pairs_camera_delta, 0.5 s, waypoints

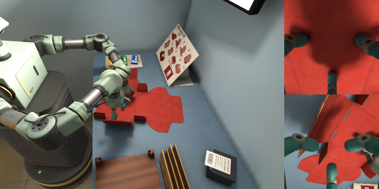R -127 81 873, -3 57 82, 7 -82 57, 44, tips 0 -30 132, 26 15 132, -26 15 133. L -121 36 1114, -7 68 73, 89 -28 35, 87, tips 0 50 146, 44 -25 146, -47 -26 146. Base. Camera 870, 5 -67 -74

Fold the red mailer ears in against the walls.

R: position x=-94 y=-20 z=+25 rotation rx=+3.7 ry=-4.7 rz=+4.5 grip=-1 thumb thumb_x=+0 thumb_y=+0 thumb_z=+0 index index_x=+0 index_y=+0 index_z=+0 middle middle_x=+0 middle_y=+0 middle_z=+0 | L: position x=-2 y=+12 z=+14 rotation rx=+0.5 ry=+0.0 rz=-0.4 grip=+1 thumb thumb_x=+0 thumb_y=+0 thumb_z=+1 index index_x=-3 index_y=+1 index_z=+1 middle middle_x=-2 middle_y=-1 middle_z=+1 | base forward=+0 left=+0 turn_left=+0.0
